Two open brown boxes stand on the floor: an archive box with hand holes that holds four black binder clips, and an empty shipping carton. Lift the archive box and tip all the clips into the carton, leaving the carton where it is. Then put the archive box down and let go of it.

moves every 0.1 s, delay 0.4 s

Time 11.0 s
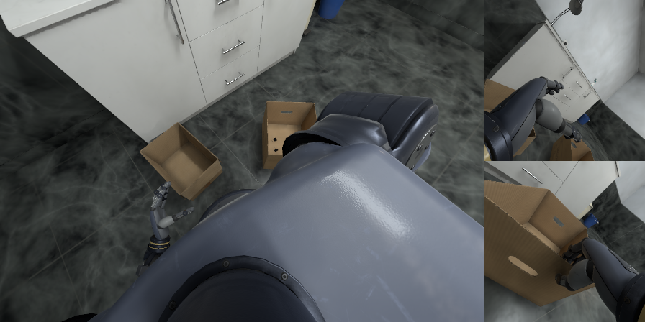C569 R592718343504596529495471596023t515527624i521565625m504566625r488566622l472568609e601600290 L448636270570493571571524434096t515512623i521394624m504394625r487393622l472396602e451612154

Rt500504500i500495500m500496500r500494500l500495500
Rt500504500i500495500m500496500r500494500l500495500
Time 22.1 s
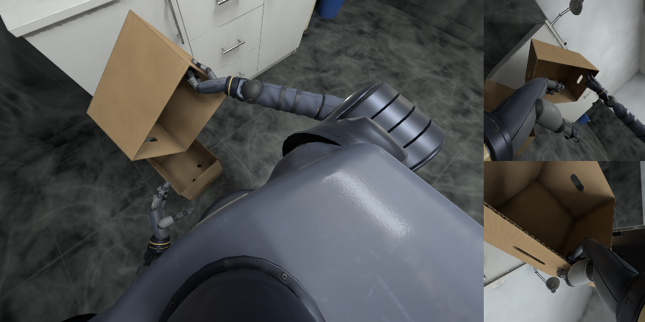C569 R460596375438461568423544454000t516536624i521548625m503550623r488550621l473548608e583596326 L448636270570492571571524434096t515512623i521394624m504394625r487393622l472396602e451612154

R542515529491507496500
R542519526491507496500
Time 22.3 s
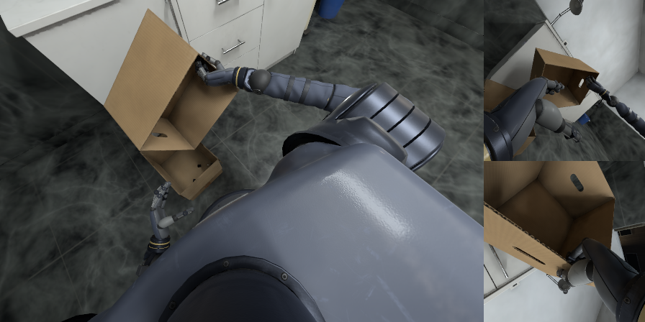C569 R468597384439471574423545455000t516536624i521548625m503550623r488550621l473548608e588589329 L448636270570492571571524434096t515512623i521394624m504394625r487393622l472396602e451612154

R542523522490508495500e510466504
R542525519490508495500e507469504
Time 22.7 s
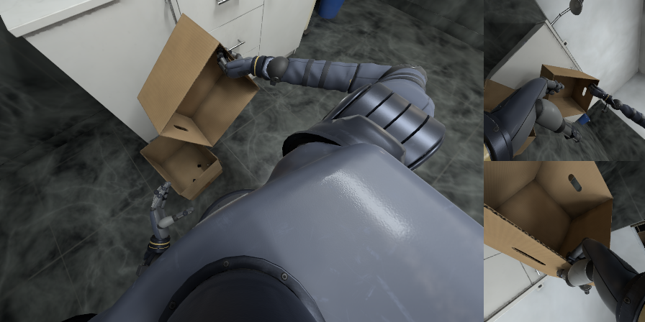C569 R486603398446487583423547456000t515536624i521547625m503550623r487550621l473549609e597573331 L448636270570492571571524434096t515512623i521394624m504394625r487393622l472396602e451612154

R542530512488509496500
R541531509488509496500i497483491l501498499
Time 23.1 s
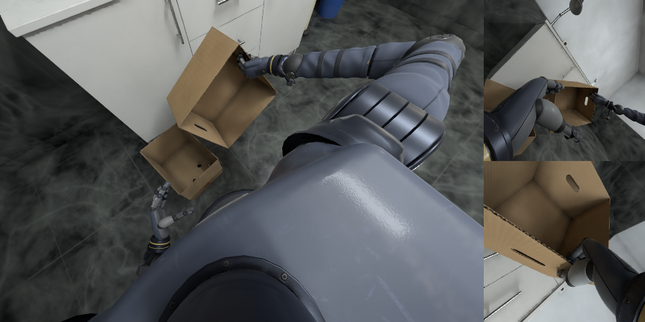C569 R504614407455505589423547458000t515536624i521547625m503550623r487550621l473550609e600559333 L448636270570492571571524434096t515512623i521394624m504394625r487393622l472396602e451612154

R536529503485512498500
R534527502485513499500
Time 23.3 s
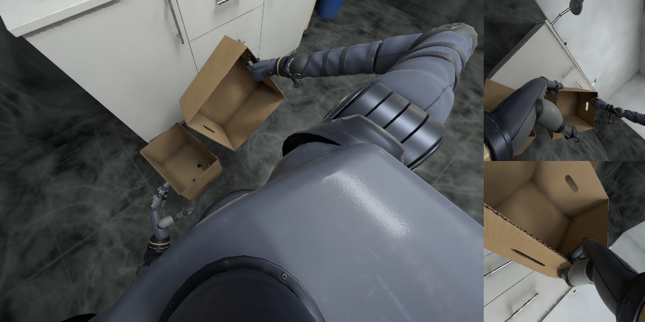C569 R513621410461515591422547459000t515536624i521547625m503550623r487551622l473550609e600556334 L448636270570493571571524434096t515512623i521394624m504394625r487393622l472396602e451612154

R533524501485513501500
R531522500486513502500
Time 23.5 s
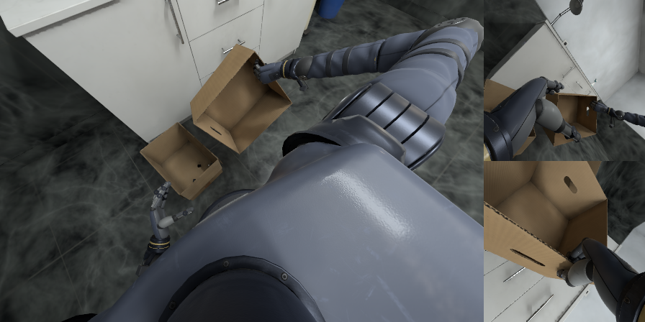C569 R522629411468525591420545460000t515536624i522547625m503550623r487551622l473550609e600554334 L448636270570493571571524434096t515512623i521394624m504394625r487393622l472396602e451612154

R530520498487514503500
R529519497487515503500
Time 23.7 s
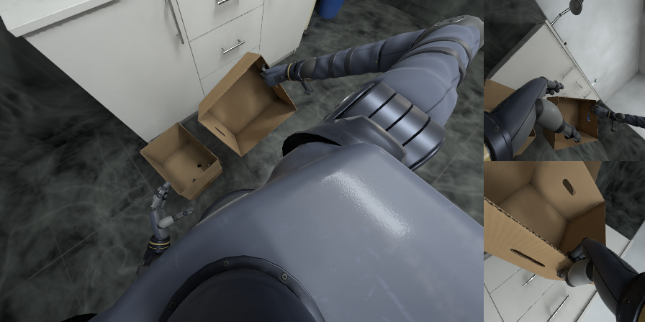C569 R530636412477536590418543462000t515536624i522547625m503550623r487551622l473551609e600554334 L448636270570493571571524434096t515512623i521394624m504394625r487393622l472396602e451612154

R528518496487516504500
R527516495488516505500
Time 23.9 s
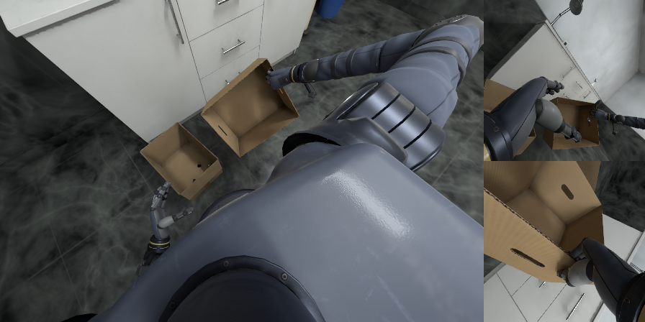C569 R538641412485545588415539465000t515536624i522547625m503550623r487551622l473551609e600554334 L448636270570493571571524434096t515512623i521394624m504394625r487393622l472396602e451612154

R525516493489516506500t505537480i496480490m502492495r502493497l501496498
R524515492490515506500
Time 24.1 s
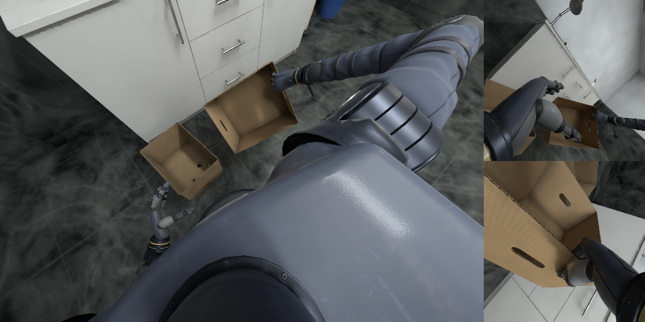C569 R545646412493553584411535470000t515537624i522548625m503550623r487550621l473551609e600554334 L448636270570493571571524434096t515512623i521394624m504394625r487393622l472396602e451612154

R522515491491515507500
R520515490492516507500
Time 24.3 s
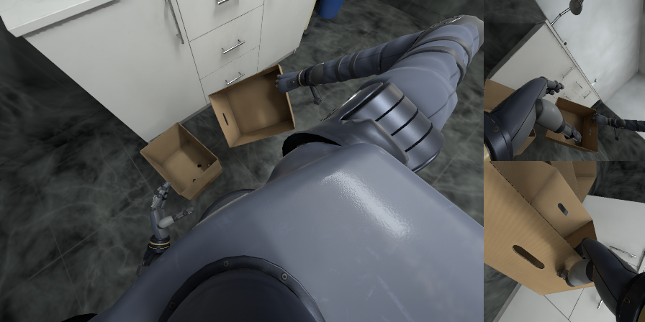C569 R551651411502561579408531478000t516537624i522549625m503550623r487550621l473551609e600554334 L448636270570493571571524434096t515512623i521394624m504394625r487393622l472396602e451612154

R518515488493516508500
R518514486493516509500t504537480m500491494r500495497l502496499
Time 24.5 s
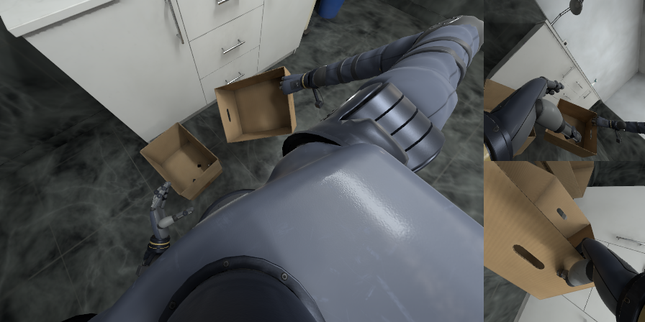C569 R557655409509568573405527487000t516537624i522549625m504550623r488550621l473551609e600554334 L448636270570493571571524434096t515512623i521394624m504394625r487393622l472396602e451612154

R518515484494516510500
R518516482494516510500
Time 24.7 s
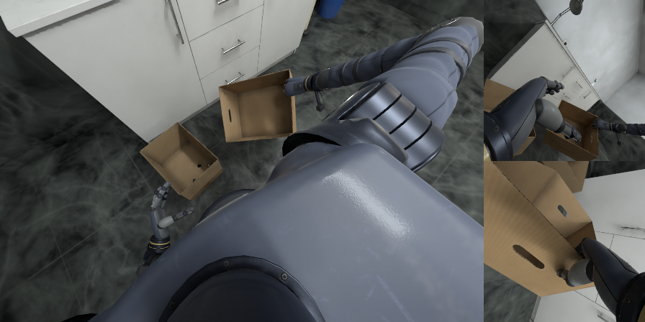C569 R562658407514573567403522495000t516537624i522549625m505550623r488550622l473551609e600554333 L448636270570493571571524434096t515512623i521394624m504394625r487393622l472396602e451612154

R518518480495516509500
R519518480496517509500
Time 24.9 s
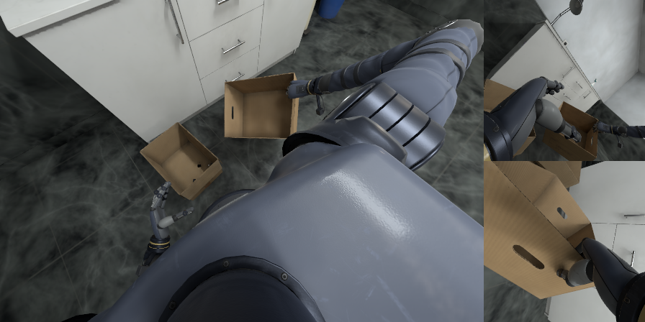C569 R566662404518578560402518506000t516537624i522549625m505550623r488549621l474551609e601555333 L448636270570493571571524434096t515512623i521394624m504394625r487393622l472396602e451612154

R520519477497517510500
R520520475497517510500
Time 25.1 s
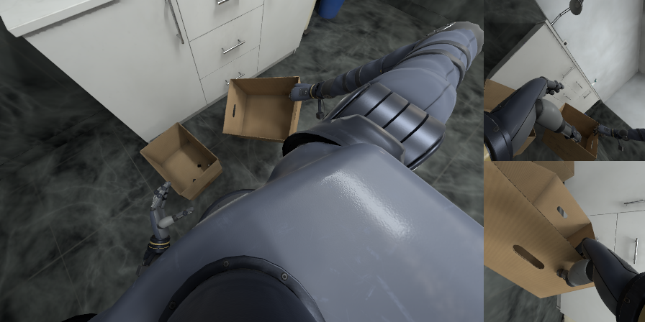C569 R570666400519582554402512517000t516537624i522549625m507549623r487550621l474552609e601556332 L448636270570493571571524434096t515512623i521394624m504394625r487393622l472396602e451612154

R520522473498517510500
R520522472499517510500e501515494
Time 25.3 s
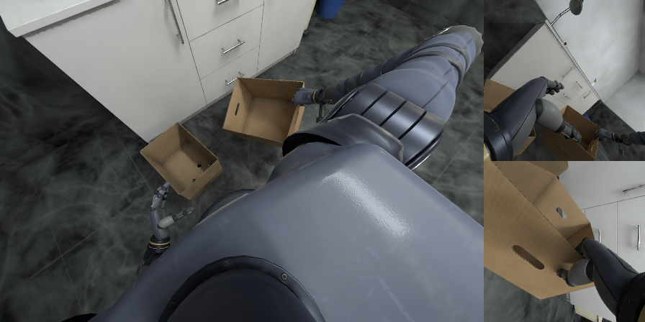C569 R574670396520585548404507528000t516537624i522549625m507549623r487549621l474551609e602557332 L448636270570493571571524434096t515512623i521394624m504394625r487393622l472396602e451612154

R520524470499517510500
R519525470500517510500
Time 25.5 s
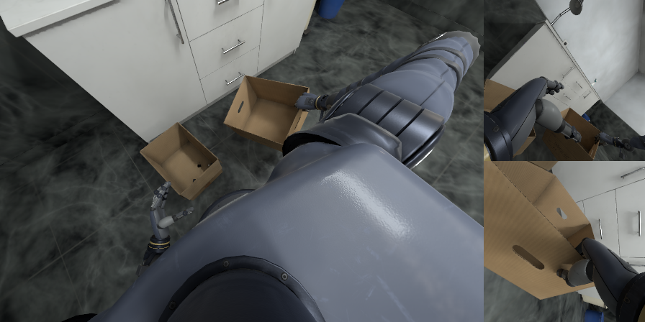C569 R579674391521588543408502540000t516537624i522549625m507549623r487549621l474551609e602559331 L448636270570493571571524434096t515512623i521394624m504394625r487393622l472396602e451612154

R520527467500517510500m498490494l502496498
R520529465501517510500
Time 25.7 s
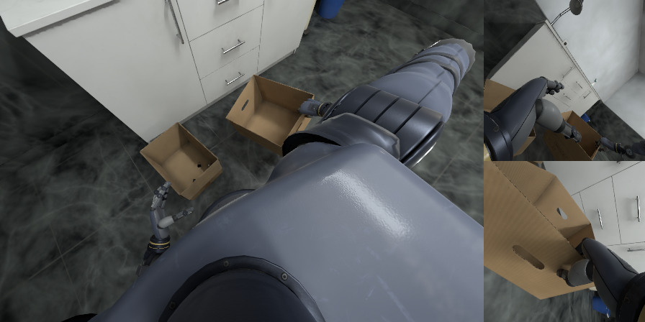C569 R583679386520590538414497551000t516537624i522549625m507549623r487549621l474551609e603562329 L448636270570493571571524434096t515512623i521394624m504394625r487393622l472396602e451612154

R518533464502517510500
R516536464503517509500
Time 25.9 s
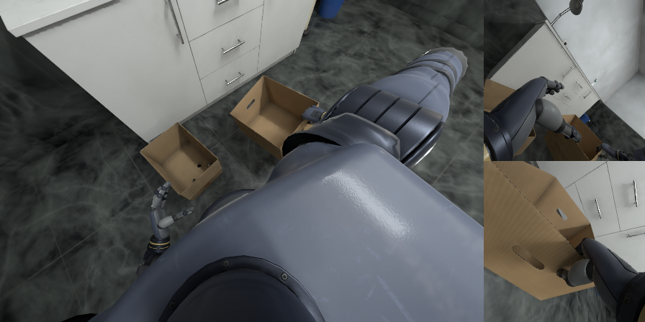C569 R588684379519592534422493562000t516537624i522549625m507549623r487549621l474551609e603565328 L448636270570493571571524434096t515512623i521394624m504394625r487393622l472396602e451612154

R514538465503517508500
R512538466503517507500
